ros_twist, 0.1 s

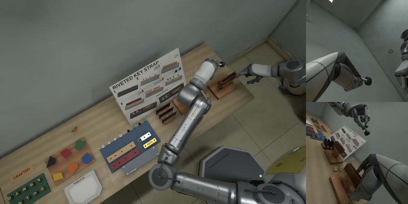R 525 -178 165, 19 20 -96, 80 53 27, 39, tips 12 13 134, 16 88 135, 6 47 80, -11 44 71. L 628 -9 336, 24 -82 -52, -24 47 -85, 0, tips 16 -36 135, 18 -55 135, 7 -48 69, -11 -46 61. Base. Camera 380 517 1135, 30 -20 -93, -55 -83 0

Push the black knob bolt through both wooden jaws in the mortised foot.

right_twist: {linear: {x: 0.058, y: 0.057, z: 0.106}, angular: {x: 0.38, y: 0.45, z: -0.35}}
right_gripper: {position: 0.039}
right_thumb: {thumb_x: 0.000, thumb_y: 0.000, thumb_z: 0.000}
right_index: {index_x: 0.000, index_y: 0.000, index_z: 0.000}
right_middle: {middle_x: 0.000, middle_y: 0.000, middle_z: 0.000}
right_ring: {ring_x: 0.000, ring_y: 0.000, ring_z: 0.000}
left_twist: {linear: {x: -0.065, y: 0.020, z: 0.067}, angular: {x: -0.19, y: -0.12, z: -0.02}}
left_gripper: {position: 0.000}
left_thumb: {thumb_x: 0.000, thumb_y: 0.000, thumb_z: 0.000}
left_index: {index_x: 0.000, index_y: 0.000, index_z: 0.000}
left_middle: {middle_x: 0.000, middle_y: 0.000, middle_z: 0.000}
left_ring: {ring_x: 0.000, ring_y: 0.000, ring_z: 0.000}
cmd_vel: {linear: {x: 0.000, y: 0.000}, angular: {z: 0.00}}
